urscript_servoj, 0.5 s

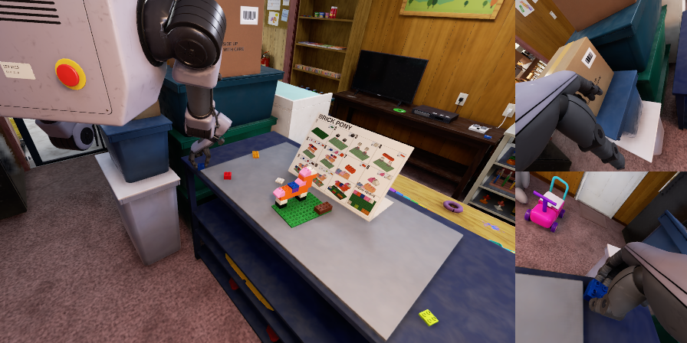R joints 34 -11 46 27 -87 -103, 506 -66 23, 1 0 -100, -27 96 0, 25, tips 14 25 124, 22 66 125, 5 66 125, -11 40 60, -27 38 55. L joints 20 2 131 2 -114 1, 470 275 352, 0 0 -100, -100 0 0, 96, tips 15 12 123, 26 -105 124, 5 -106 125, -16 -106 122, -40 -102 103. Torso joints 700. Base. Camera -486 -376 642, 84 4 -53, 8 -100 5
servoj([0.5854, -0.1932, 0.8018, 0.4763, -1.5135, -1.7911]) # right
rq_move(188) # right
set_thumb([0.014, 0.025, 0.124]) # right
set_index([0.022, 0.066, 0.125]) # right
set_middle([0.005, 0.066, 0.125]) # right
set_ring([-0.011, 0.040, 0.060]) # right
set_little([-0.027, 0.038, 0.055]) # right
servoj([0.3569, 0.0263, 2.2801, 0.0276, -1.9908, 0.0188]) # left
rq_move(0) # left
set_thumb([0.015, 0.012, 0.123]) # left
set_index([0.026, -0.105, 0.124]) # left
set_middle([0.005, -0.106, 0.125]) # left
set_ring([-0.016, -0.106, 0.122]) # left
set_little([-0.040, -0.102, 0.103]) # left
set_torso([0.700])
set_base([0.000, 0.000, 0.0000])

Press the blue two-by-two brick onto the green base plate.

servoj([0.3910, -0.1391, 1.2120, 0.5030, -1.7615, -1.7708]) # right
rq_move(227) # right
set_thumb([0.019, 0.061, 0.109]) # right
set_index([0.021, 0.048, 0.119]) # right
set_middle([0.005, 0.048, 0.117]) # right
set_ring([-0.011, 0.041, 0.056]) # right
set_little([-0.027, 0.039, 0.052]) # right
servoj([0.3569, 0.0254, 2.2802, 0.0268, -1.9909, 0.0183]) # left
set_base([0.000, 0.000, -0.0002])
